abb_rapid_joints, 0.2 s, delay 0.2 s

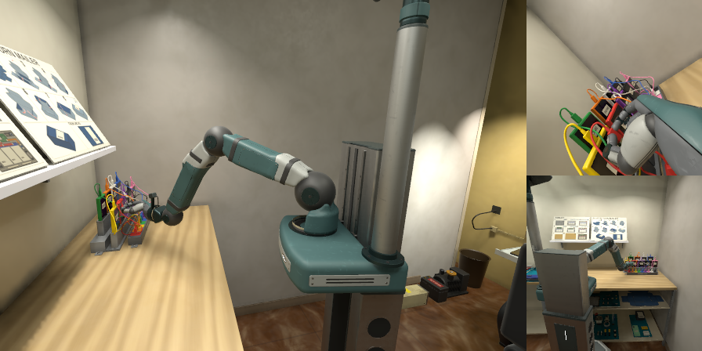R joints 27 62 88 -57 89, 753 -314 148, 98 18 -6, 18 -98 -2, 1, tips 17 36 107, 19 58 109, 7 45 63. Torso joints 650. Base. Camera 251 696 501, -6 -98 -20, -100 6 3
MoveAbsJ [26.9,62.3,88.0,-56.9,88.9], vmax, fine, tool0;
g_MoveTo 1.0;
Set_thumb [17.2,35.9,106.7];
Set_index [19.0,58.4,108.7];
Set_middle [6.6,45.4,62.6];
Set_torso [649.6];
Set_base [0.0,0.0,0.0];

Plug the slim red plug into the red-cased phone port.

MoveAbsJ [26.4,62.2,87.7,-56.8,88.9], vmax, fine, tool0;
g_MoveTo 0.0;
Set_thumb [18.4,44.3,102.5];
Set_index [19.8,49.6,103.9];
Set_middle [6.6,45.5,62.5];
